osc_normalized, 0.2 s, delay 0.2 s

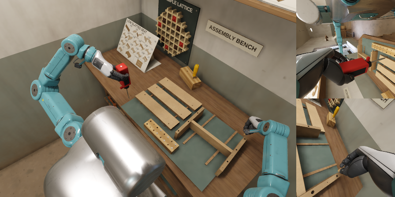R 692 -230 169, -1 0 -100, 88 47 -1, 0, tips 15 39 124, 24 53 126, 6 52 125. L 353 308 452, 76 -20 -62, 26 97 0, 36, tips 16 -21 124, 23 -72 126, 7 -71 125. Base. Camera 22 -173 959, 46 45 -77, 70 -72 0

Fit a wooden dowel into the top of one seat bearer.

[0.005, -0.011, -0.075, 0.007, 0.007, -0.017, 1.00, 0.000, 0.000, 0.000, 0.000, 0.000, 0.000, 0.000, 0.000, 0.000, 0.000, 0.000, 0.000, 0.000, 0.000, 0.000, 0.58, 0.000, 0.000, 0.000, 0.000, 0.000, 0.000, 0.000, 0.000, 0.000, 0.000, 0.000, 0.000]
